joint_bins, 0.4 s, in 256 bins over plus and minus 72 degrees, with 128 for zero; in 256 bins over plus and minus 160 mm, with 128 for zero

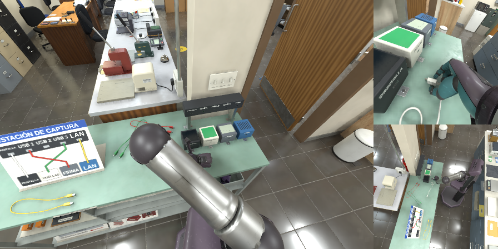R joints -64 64 -25 114 117 -23 13, 444 139 866, 36 9 -93, 31 -95 3, 14, tips 15 26 124, 15 68 126, 6 44 71, -10 41 63, -22 40 57. Torso joints 804. Base. Camera 17 168 1684, 63 10 -77, 16 -99 0

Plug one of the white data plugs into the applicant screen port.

132 127 133 125 136 120 126 38 128 128 128 128 128 128 128 127 129 128 128 128 129 128 129 128 128 128 128
